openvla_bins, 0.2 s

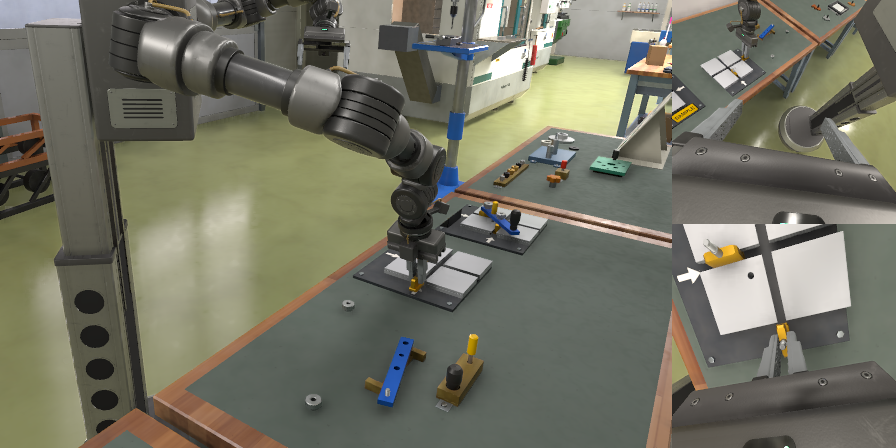R 175 111 1191, 11 80 59, 83 25 -49, 10. L -36 -423 1483, -4 88 -46, -100 -5 -1, 110. Base. Camera 610, 4 -92 -40

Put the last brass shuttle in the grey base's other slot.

129 130 128 128 128 128 1 128 128 128 128 128 128 255 128 128 128
